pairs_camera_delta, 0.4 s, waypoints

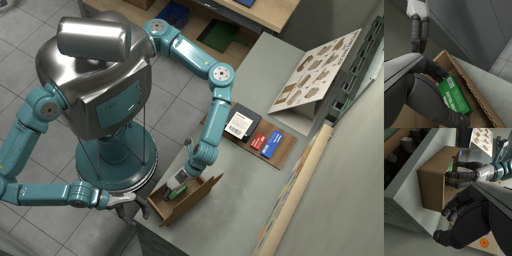R -181 312 1263, 49 83 27, 78 -56 28, 30, tips 15 24 124, 21 69 126, 4 69 125. L -60 222 1361, -7 46 88, 76 -55 35, 76, tips 15 -3 125, 21 -94 126, 4 -94 126. Base. Camera 2209, 8 -47 -88

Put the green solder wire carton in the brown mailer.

R: position x=+0 y=+0 z=+0 grip=+1 thumb thumb_x=+0 thumb_y=+0 thumb_z=+0 index index_x=+0 index_y=+0 index_z=+0 middle middle_x=+0 middle_y=+0 middle_z=+0 | L: position x=-2 y=+16 z=+29 rotation rx=-0.2 ry=+0.0 rz=-0.1 grip=-15 thumb thumb_x=+0 thumb_y=-6 thumb_z=+0 index index_x=+0 index_y=+2 index_z=+0 middle middle_x=+0 middle_y=+4 middle_z=+0 | base forward=+0 left=+0 turn_left=+0.0
